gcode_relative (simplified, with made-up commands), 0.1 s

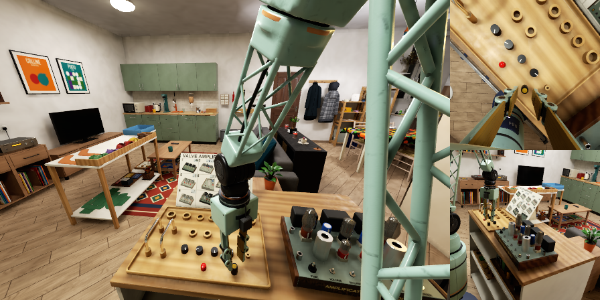R 428 42 959, -1 -2 -100, 30 -95 2, 41. Base. Head -17 20. Camera 70 184 1485, 90 -27 -34, -29 -96 0

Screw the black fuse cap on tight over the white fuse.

G91 G1 X-0.2 Y0.2 Z-1.1
